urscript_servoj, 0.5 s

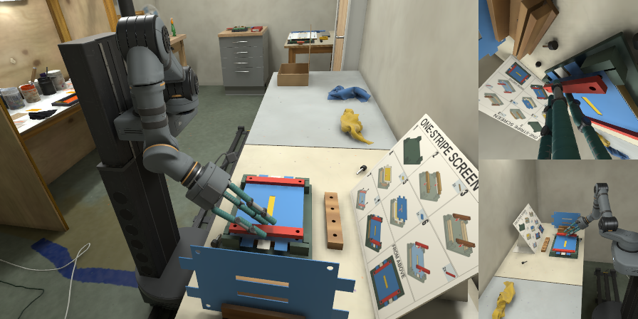R joints 27 50 49 125 82 58 -97, 499 -358 75, 77 1 -64, -64 -1 -77, 30. Torso joints 771. Base. Camera 583 -860 572, -22 83 -52, 97 22 -7
servoj([0.4650, 0.8710, 0.8542, 2.1768, 1.4272, 1.0077, -1.6965])
rq_move(195)
set_torso([0.771])
set_base([0.000, 0.000, 0.0000])

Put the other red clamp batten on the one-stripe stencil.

servoj([0.4536, 0.8891, 0.9067, 2.1585, 1.4474, 1.0142, -1.7427])
rq_move(214)
set_base([0.000, 0.000, -0.0001])
